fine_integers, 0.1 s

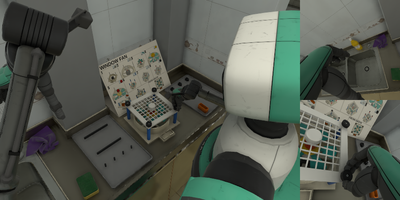R 338 -421 909, 1 1 -100, 70 -71 1, 19, tips 12 27 124, 22 61 126, 7 61 126, -10 43 56, -22 42 51. L 424 172 1387, 0 0 -100, -100 0 0, 96, tips 15 12 123, 21 -106 124, 4 -106 125, -13 -107 122, -28 -104 102. Base. Camera 59 356 1719, 35 -64 -69, -87 -49 1
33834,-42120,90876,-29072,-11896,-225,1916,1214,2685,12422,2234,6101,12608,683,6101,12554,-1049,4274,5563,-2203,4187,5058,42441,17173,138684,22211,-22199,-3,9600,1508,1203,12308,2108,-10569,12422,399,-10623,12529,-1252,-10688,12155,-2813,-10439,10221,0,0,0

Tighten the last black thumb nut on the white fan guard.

33726,-42050,91045,-29796,-9972,-223,403,2317,6003,11124,1990,4011,11767,531,4418,11729,-1071,4300,5527,-2162,4183,5058,42377,17240,138697,22209,-22199,12,9600,1508,1203,12308,2108,-10569,12422,399,-10623,12529,-1252,-10688,12155,-2813,-10439,10221,-3,-8,2
